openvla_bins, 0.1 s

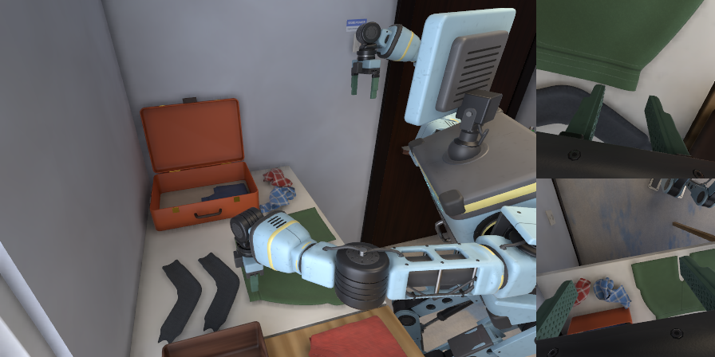R 364 -325 1157, 4 92 39, 33 35 -87, 110. L -45 295 880, 3 86 51, 25 49 -83, 44. Base. Camera 773, -3 -86 -50

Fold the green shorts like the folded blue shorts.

132 132 129 121 111 125 255 128 128 128 128 128 128 103 128 128 128
